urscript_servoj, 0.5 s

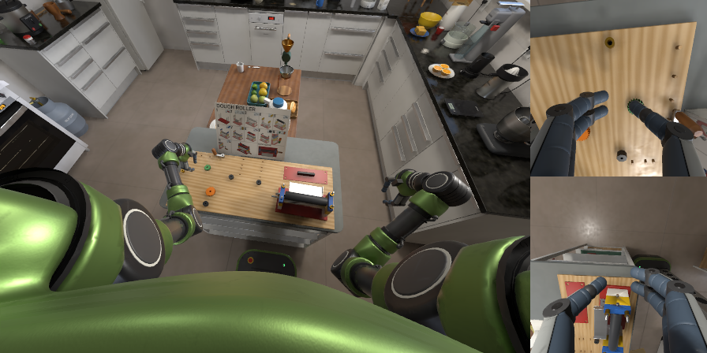R joints 40 4 124 29 -97 144, 425 -440 1164, 0 0 -100, -99 -14 0, 32, tips 0 -25 146, 12 24 146, -12 24 147. L joints 33 16 79 30 -66 131, 554 472 994, 0 -1 -100, 98 -19 0, 28, tips 0 23 145, 12 -22 147, -12 -22 147. Torso joints 839. Base. Head 8 62. Camera 98 9 1825, 46 6 -88, 13 -99 0
servoj([0.6982, 0.0634, 2.1649, 0.5003, -1.6955, 2.5064]) # right
rq_move(190) # right
set_thumb([0.000, -0.025, 0.146]) # right
set_index([0.012, 0.024, 0.146]) # right
set_middle([-0.012, 0.024, 0.147]) # right
servoj([0.5845, 0.2733, 1.3752, 0.5160, -1.1604, 2.2824]) # left
rq_move(198) # left
set_thumb([0.000, 0.023, 0.145]) # left
set_index([0.012, -0.022, 0.147]) # left
set_middle([-0.012, -0.022, 0.147]) # left
set_torso([0.839])
set_base([0.000, 0.000, 0.0000])
set_head([0.1332, 1.0807])

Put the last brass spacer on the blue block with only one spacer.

rq_move(189) # right
set_index([0.012, 0.024, 0.147]) # right
servoj([0.7150, 0.4077, 1.1081, 0.5024, -0.9998, 2.3012]) # left
rq_move(197) # left
